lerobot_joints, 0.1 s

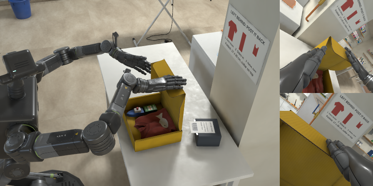R joints 120 24 -98 87 44 -63 76, 697 -55 240, 50 1 -86, 86 4 50, 29, tips 56 104 75, 26 143 97, 4 153 102, -18 145 97, -40 123 85. L joints 76 53 -49 94 115 -40 59, 593 138 256, -8 -99 -10, -98 6 18, 29, tips 56 -104 75, 27 -143 98, 4 -153 102, -17 -144 99, -40 -123 85. Torso joints 174. Base. Camera 311 -1066 1187, 19 73 -66, 97 -25 0
{"right_j1.pos": 119.7, "right_j2.pos": 23.7, "right_j3.pos": -98.1, "right_j4.pos": 87.0, "right_j5.pos": 44.0, "right_j6.pos": -63.2, "right_j7.pos": 76.1, "right_grip.pos": 31, "right_thumb_x.pos": 55.6, "right_thumb_y.pos": 103.6, "right_thumb_z.pos": 74.7, "right_index_x.pos": 26.2, "right_index_y.pos": 142.8, "right_index_z.pos": 96.6, "right_middle_x.pos": 4.4, "right_middle_y.pos": 153.2, "right_middle_z.pos": 102.2, "right_ring_x.pos": -18.0, "right_ring_y.pos": 144.5, "right_ring_z.pos": 97.2, "right_little_x.pos": -39.6, "right_little_y.pos": 123.2, "right_little_z.pos": 84.5, "left_j1.pos": 76.4, "left_j2.pos": 53.3, "left_j3.pos": -49.2, "left_j4.pos": 94.2, "left_j5.pos": 115.0, "left_j6.pos": -40.3, "left_j7.pos": 59.3, "left_grip.pos": 30, "left_thumb_x.pos": 55.7, "left_thumb_y.pos": -103.8, "left_thumb_z.pos": 74.7, "left_index_x.pos": 26.9, "left_index_y.pos": -142.8, "left_index_z.pos": 97.7, "left_middle_x.pos": 4.0, "left_middle_y.pos": -153.2, "left_middle_z.pos": 101.6, "left_ring_x.pos": -16.5, "left_ring_y.pos": -143.6, "left_ring_z.pos": 98.6, "left_little_x.pos": -40.3, "left_little_y.pos": -122.8, "left_little_z.pos": 85.5, "t1.pos": 173.6, "forward.pos": 0.0, "left.pos": 0.0, "turn_left.pos": 0.0}

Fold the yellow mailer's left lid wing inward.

{"right_j1.pos": 119.0, "right_j2.pos": 23.3, "right_j3.pos": -98.2, "right_j4.pos": 85.7, "right_j5.pos": 46.6, "right_j6.pos": -62.8, "right_j7.pos": 75.0, "right_grip.pos": 34, "right_thumb_x.pos": 57.6, "right_thumb_y.pos": 101.0, "right_thumb_z.pos": 77.6, "right_index_x.pos": 26.2, "right_index_y.pos": 142.9, "right_index_z.pos": 96.6, "right_middle_x.pos": 4.7, "right_middle_y.pos": 152.5, "right_middle_z.pos": 102.9, "right_ring_x.pos": -17.9, "right_ring_y.pos": 144.5, "right_ring_z.pos": 97.1, "right_little_x.pos": -39.6, "right_little_y.pos": 110.3, "right_little_z.pos": 96.5, "left_j1.pos": 76.9, "left_j2.pos": 52.6, "left_j3.pos": -49.8, "left_j4.pos": 95.2, "left_j5.pos": 114.0, "left_j6.pos": -39.7, "left_j7.pos": 60.8, "left_grip.pos": 28, "left_thumb_x.pos": 55.8, "left_thumb_y.pos": -104.2, "left_thumb_z.pos": 74.8, "left_index_x.pos": 26.9, "left_index_y.pos": -141.5, "left_index_z.pos": 99.0, "left_middle_x.pos": 3.9, "left_middle_y.pos": -150.5, "left_middle_z.pos": 105.3, "left_ring_x.pos": -17.8, "left_ring_y.pos": -144.6, "left_ring_z.pos": 97.6, "left_little_x.pos": -40.1, "left_little_y.pos": -122.0, "left_little_z.pos": 85.9, "t1.pos": 172.9, "forward.pos": 0.1, "left.pos": 0.0, "turn_left.pos": 0.0}
